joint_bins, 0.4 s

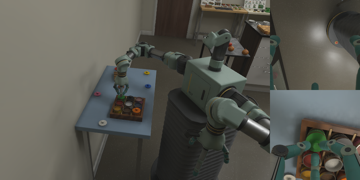R joints 82 72 -82 118 -130 111 59, 405 -383 87, 2 -2 -100, -64 77 -3, 21, tips 0 -19 146, 17 9 145, -16 9 146. L joints 129 72 -100 125 -113 133 -84, 329 353 265, 0 0 -100, 0 -100 0, 142, tips 0 82 147, 71 -41 147, -71 -41 147. Torso joints 329. Base. Camera 791 695 908, -34 -75 -57, -92 39 4

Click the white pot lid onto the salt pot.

128 80 128 91 122 132 137 54 128 127 129 127 128 129 127 129 129 128 128 128 128 128 128 128 255 128 128 128 128 128 128 128 128 128 128 128 128 128
